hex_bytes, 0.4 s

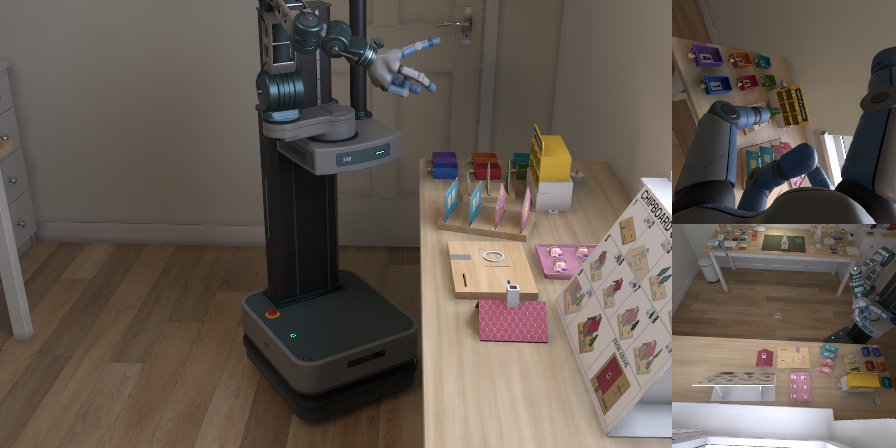R 212 561 2038, 84 53 16, 36 -31 -88, 59, tips 0 -39 158, 125 0 136, 0 39 158, 24 0 98. Base. Camera 856, -1 42 91, 100 2 0

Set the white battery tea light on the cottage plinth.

9DE88EB9259D6BFA89A11800800800800800800800800800800800800800800800
